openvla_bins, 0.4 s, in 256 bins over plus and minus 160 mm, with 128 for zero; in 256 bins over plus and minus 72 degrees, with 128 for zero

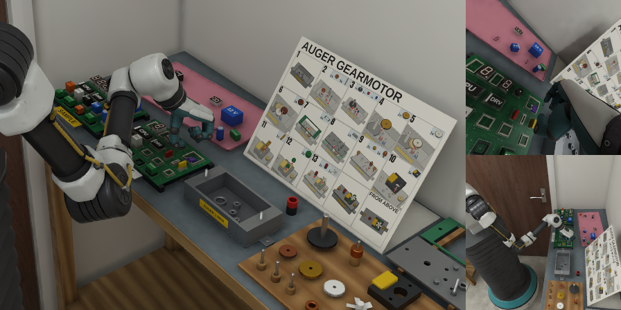R -93 -19 1707, -4 89 45, 80 -24 55, 15, tips 17 26 107, 17 68 107, 6 43 74, -10 40 66, -21 39 60. Base. Camera 1039, 6 -81 -58

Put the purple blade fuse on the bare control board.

130 136 137 128 128 128 40 128 128 128 128 128 128 128 128 128 128 128 128 128 128 128 128 128 128
